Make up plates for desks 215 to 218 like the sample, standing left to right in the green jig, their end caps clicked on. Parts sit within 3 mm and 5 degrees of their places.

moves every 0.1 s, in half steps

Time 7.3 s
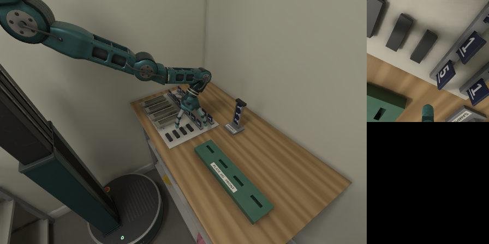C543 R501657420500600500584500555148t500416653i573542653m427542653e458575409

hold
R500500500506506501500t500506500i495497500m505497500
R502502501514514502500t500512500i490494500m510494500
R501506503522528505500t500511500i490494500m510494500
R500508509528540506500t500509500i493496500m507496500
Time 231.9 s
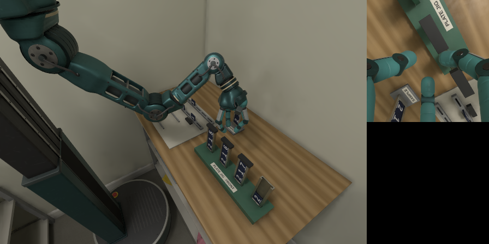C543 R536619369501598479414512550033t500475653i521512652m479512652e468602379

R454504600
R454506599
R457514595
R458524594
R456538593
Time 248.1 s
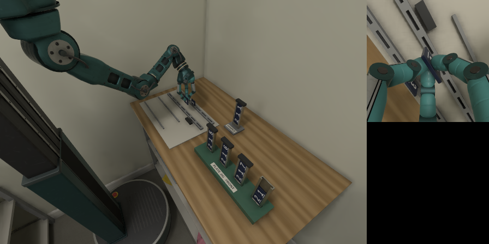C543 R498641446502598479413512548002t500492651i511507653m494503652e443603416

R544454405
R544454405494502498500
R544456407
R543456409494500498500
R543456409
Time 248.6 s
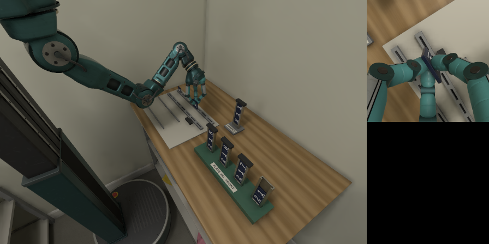C543 R510629421503597476414515548002t500492651i511507653m494503652e449607406

R543456409496500499500
R545456410494500498500
R546454408495500496500
R544456407495500496500
R544460405
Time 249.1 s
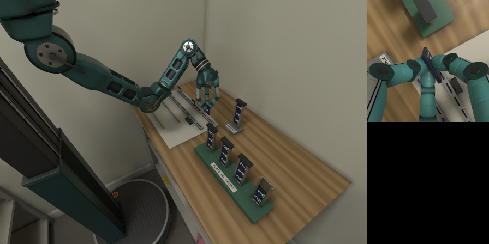C543 R521617396505596472414518547002t500492651i511507653m494503652e457606397

R544466405496500499500
R547476404497500497500
R546490401495500496500
R547496398
R546498400495500496500
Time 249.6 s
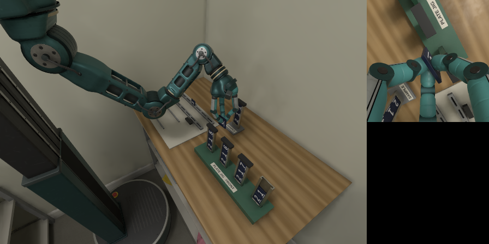C543 R534613370506595470414521547002t500492651i511507653m494503652e465604385

R548496400495500496500
R548498400
R548498400497500497500
R546498400495500496500
R546498401495500496500
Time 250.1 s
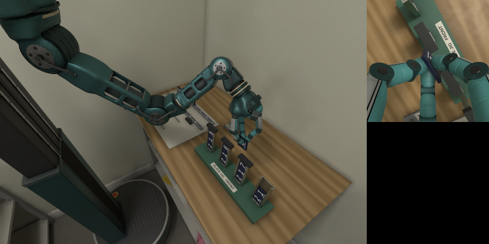C543 R546612344508594466415524546002t500492651i511507653m494503652e471600372

R544500405
R539504416497500497500
R534508431
R525508449497498497500
R518506464
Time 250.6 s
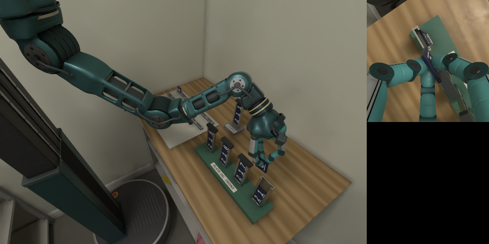C543 R555614325509593464415526545002t500492651i511507653m494503652e476594361

R508504484499500497500
hold
R499500502
hold
R501502498
R509510486501500498500
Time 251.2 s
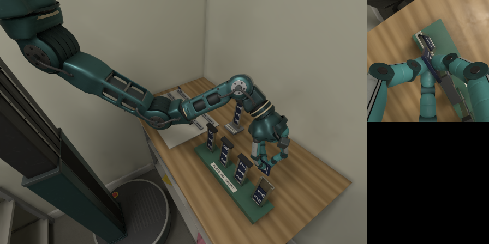C543 R556614323510593464415527546002t500492651i511507653m494503652e476593360

R515520473501502498500
R517520468499504496500
R516520472
R510518484
R504516495
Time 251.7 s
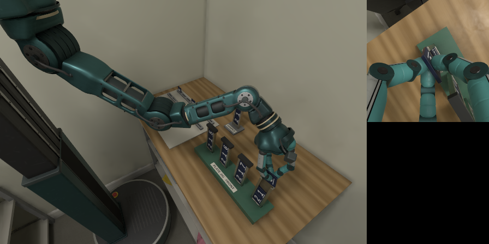C543 R560619317511592464417529547002t500492651i511507653m494503652e477592357

R500512500
R502508501
R505504504
R508502507
R503502511502500501500
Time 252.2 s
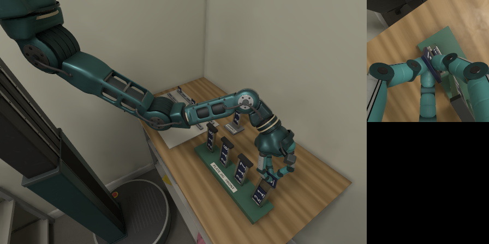C543 R561621317512592464417529547002t500492651i511507653m494503652e477592357

R496504511506500502500
R494508504513500506500
R498512493518500510500
R503518486521500513500
R504520487519500513500
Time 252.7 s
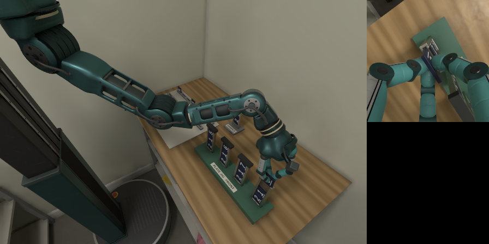C543 R560624318505597475415518550002t500492651i511507653m494503652e479587354

R503512492513500506500
R501504498506500502500
hold
hold
hold
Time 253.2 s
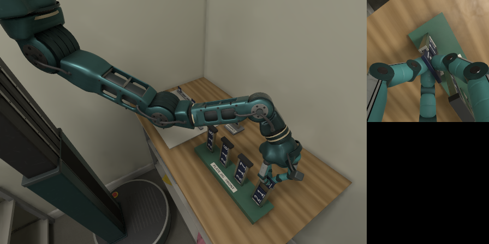C543 R560626317502598480415512551002t500492651i511507653m494503652e481583352

R500502500t500507496i486492492m511494492
Rt500500498i493496495m504498496
R500502500t500490501i504502499m492505500
R500498500t500484502i509505500m486508501
R500486500t500484502i510506501m485509502
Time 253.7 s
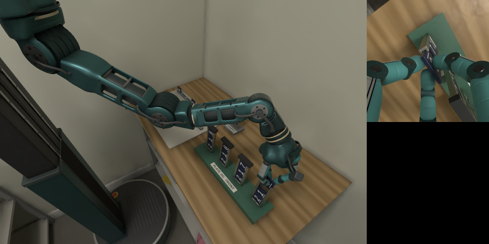C543 R560626317502598480415512551015t500483652i514508652m488507651e481584352

R500474500t500492501
R500470500t500498500i503502500m496502500
R500470500
R499480502
hold
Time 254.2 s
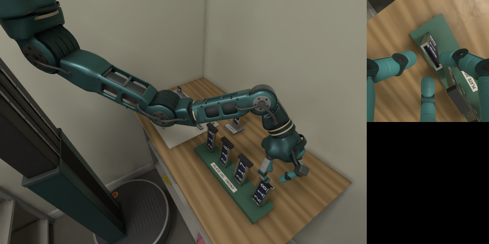C543 R561620317502598480415512551032t500475653i521512652m479512652e482582352

hold
hold
R487498519t500494500i505503500m495503500
R473494542502500501500t500489500i510506500m490506500
R460494569504498501500t500484500i514508500m486508500
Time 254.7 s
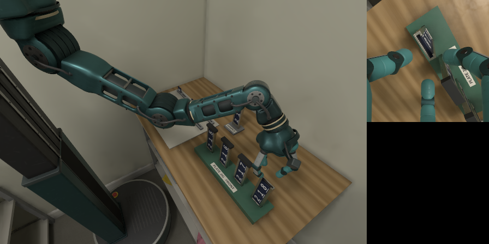C543 R558619321502598481415512551042t500470653i525515652m475514652e480586354

R450496587504498501500t500483500i515509500m484509500
R444500597504498501500t500487500i512507500m488507500
R442502599506498502500
R442502597506498502500
R442502597506500502500
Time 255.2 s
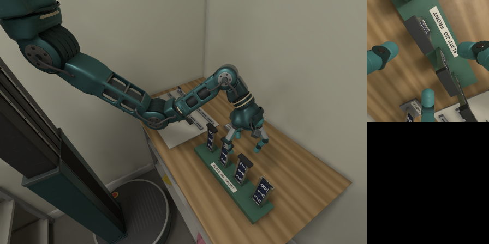C543 R544619345503599485414510549078t500452653i541524652m459524652e471599366

R442502599506500502500
R442502597505500504500
R444502599505498504500
R444502599508498503500
R444504597
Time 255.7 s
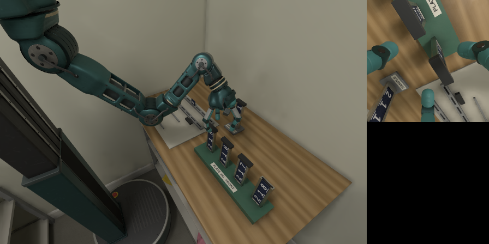C543 R527619373502599490413507549079t500452653i541524652m459524652e463606378

R442506597506500502500
R442508597506498502500
R443514595506498502500
R449530590506498502500
R451548585505498504500
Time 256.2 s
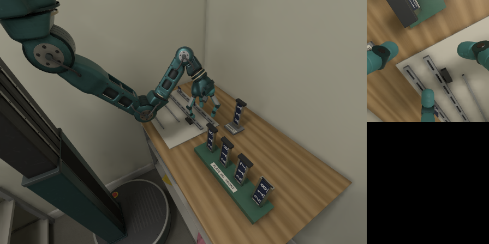C543 R514623396502600494412505548079t500452653i541524652m459524652e453611388

R452562581
R455566578504500501500
R455568578506500500500
R456568576506498500500
R457570572
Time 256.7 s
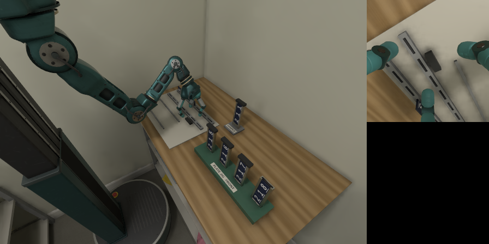C543 R501642419501600498412502547079t500452653i541524652m459524652e440617393

R461572567504498501500
R470570553
R480564535504500501500
R487554519
R495540509
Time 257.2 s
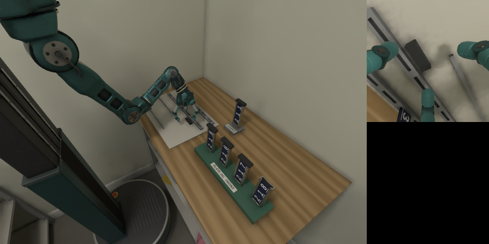C543 R495659429500600499412500547079t500452653i541524652m459524652e434619393

R497522501
hold
R500500500
hold
R500502500
R500514500500504500500
R497526501500508500500
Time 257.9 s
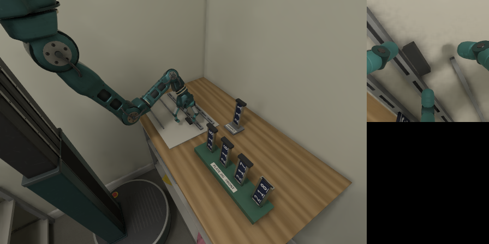C543 R494662429500600500412500548079t500452653i541524652m459524652e433619393

R499532502
R499532502
R500526500500502500500
R500518500
R500510500
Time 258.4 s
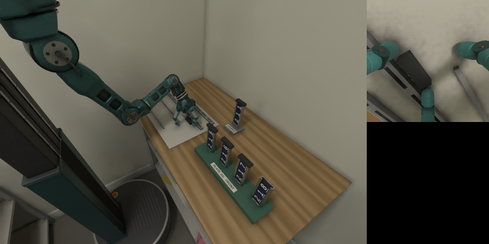C543 R494669430500600500414500551079t500452653i541524652m459524652e433619393

hold
hold
Rt500503500i498499500m502499500
Rt500505500i493496500m504498500
Rt500505500i496498500
Rt500505500i496498500m504498500
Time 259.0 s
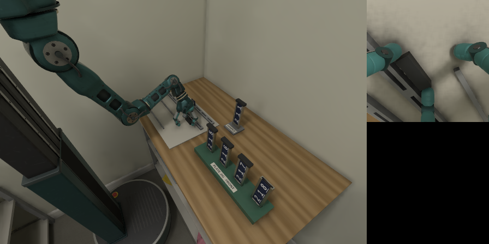C543 R494669430500600500414500551071t500457653i538522652m462522652e432620393

Rt500506500i496498500m504498500
Rm504498500
Rt500501500i499499500m501499500
Rt500504499i496498499m505497499
Rt500507498i492495498m510494498
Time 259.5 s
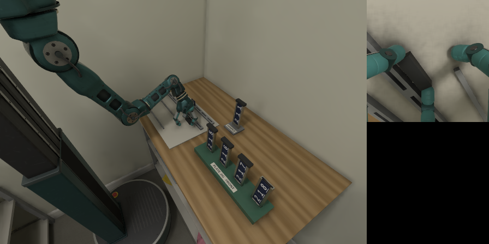C543 R494669430500600500414500551063t500461653i534519652m465520652e432620393

Rt500509497i490494497m512493497
hold
Rt500510498i495497499m511493497
Rt500508499i499500501m510494498
Rt500507499i502501501m508495498
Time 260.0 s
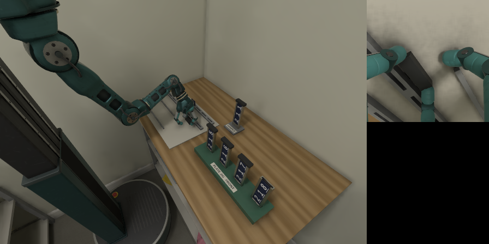C543 R494669430500600500414500551055t500462652i525514650m465520652e432620393

Rt500505499i504502501m507496499
Rt500504499i505503501m504497499
R496500499t500503499i505503501
R493500496i504502501m503498499
R488500492m504498499
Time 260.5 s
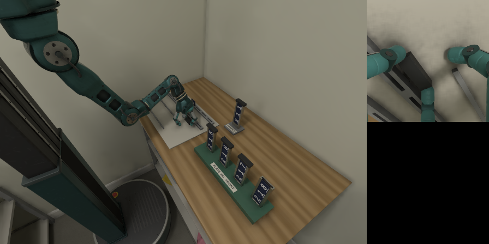C543 R493669429500600500414500551060t500462652i531518652m464521652e432620392

R484498490t500506499i497498500m508495499
R480500489t500509498i493496498m512493497
R482500490
R486500491t500508499i497498499m510495498
R491500495t500506499i502501501m507496499
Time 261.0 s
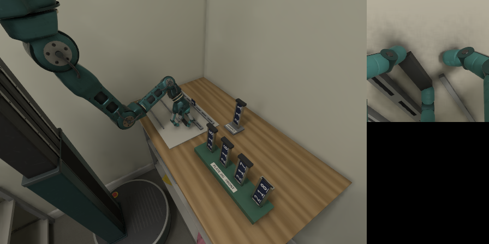C543 R489669427500600500414500551055t500462653i525515650m465520652e428622389

R497500497t500504499i505503501m506497499
Rt500503499i505503501m505498499
Ri504503501m504498499
Rt500503499i503502501
Rt500502500i501501501m503499500
Rt500501500i499500500m501499500
Rt500499500i499499499m499500500
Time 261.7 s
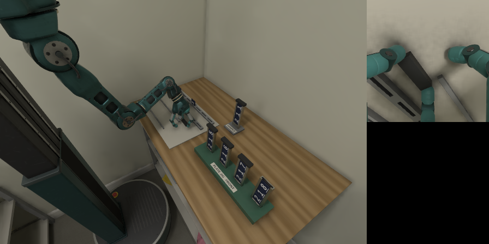C543 R489669426500600500414500551061t500460653i530517651m464521653e428622389

Rt500499500i500500499
Rt500498500i501501500m498501500
Rt500498500i503502500m498501500
Rt500494500i507504501m495503500
Ri508504501m496502500
Rm498501500
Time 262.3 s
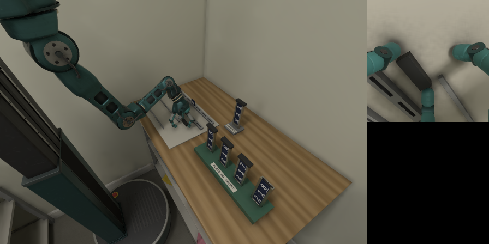C543 R489669426500600500414500551074t500454653i537522652m459523653e428622389

hold
Ri502501500
hold
R500498500
R500492500
R500484500
R500478500
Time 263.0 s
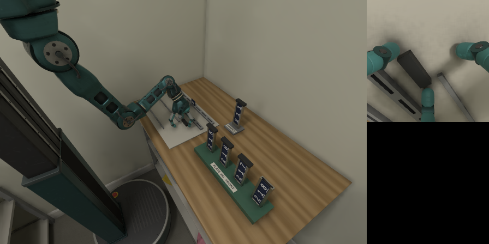C543 R489668426500600500414500551076t500454653i540523652m459523653e428622389

R500476500
R500484500
hold
hold
R512494508t500503500i498499500m503499500
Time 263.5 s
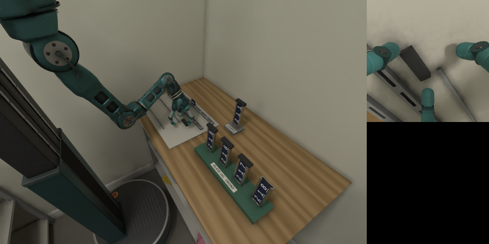C543 R489664426500600500414500551076t500454653i540523652m459523653e429621389

R525486515t500509500i493496500m507496500
R528484516t500512500i490494500m511494500
R523488512t500513500i490494500m511494500
R513494506t500506500i491495500m510494500
R503496503t500505500i496498500m505497500
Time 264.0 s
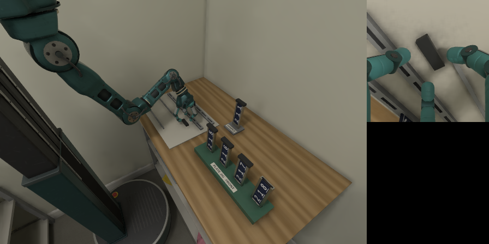C543 R495661429500600500414500551049t500468653i529517652m472516653e434619393

Rt500501500m501499500
Rt500506498i496498498m505497498
Rt500502500i498499500m501499500
Rt500503499i497498499m504498499
R500502500t500499501i500500501m499501501
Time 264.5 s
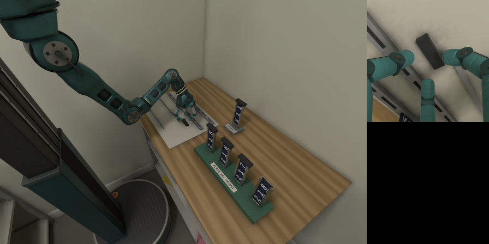C543 R494661430500600500414500551039t500472652i525514652m476514652e433619393

R500514500
R500528500
R500534500
R500532500
R500526500
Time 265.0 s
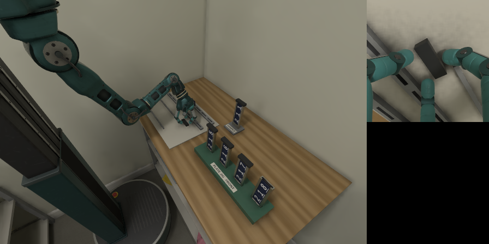C543 R494667430500600500414500551041t500471653i525514652m475514653e433619393

R500518500
R500510500
hold
hold
Rt500506500i495497500m505497500
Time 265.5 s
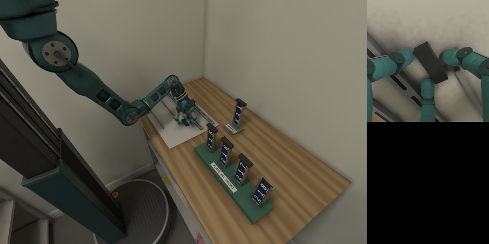C543 R494669430500600500414500551041t500472653i525514652m475514653e433619393

Ri491495500
Ri494497500
Rt500507499i496497500m505497500
Rt500507499i499500500m505497500
Rt500505498i495497498m505497498
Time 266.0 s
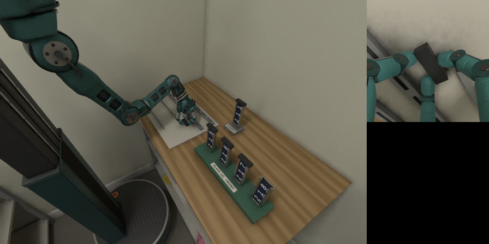C543 R495669430501600500414501551028t500478653i519511653m480511653e433619393

Rt500507497i489494495m510494495
Rt500510495i483490491m515491492
Rt500510495i483490491m515492492
Rt500510495i483490492m514492493
Rm513493493
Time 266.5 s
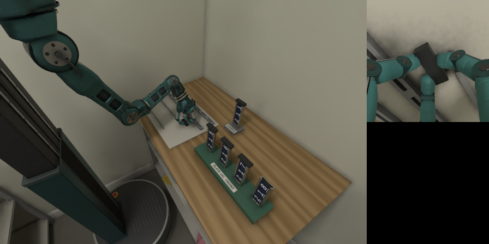C543 R494669430500600500414500551022t500481651i518510651m484509651e433619393

Rt500509496
hold
R500490500m513494494
R501468496
R508438488501500498500
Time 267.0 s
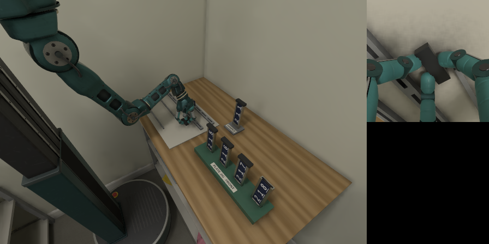C543 R495667429500600500414500550019t500483650i519511653m488507649e433619393

R515414473501502496500
R523408455501502496500
R533414439499500496500
R541420429500500494500
R542422425500500494500
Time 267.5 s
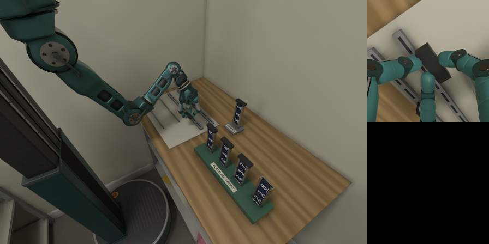C543 R502645417504600501414503551019t500483650i520511653m488507649e437619390

R542424424500500494500
R542424425500500494500
R542426425500502494500
R544426424498502493500
R546440418499500491500
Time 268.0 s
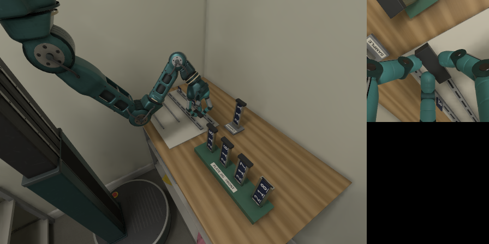C543 R513625397510599501415508552019t500483650i520511653m488507649e448615386

R549456411501500492500
R553474406501502492500
R556486403501502492500
R555494400501500490500
R555496400499500489500
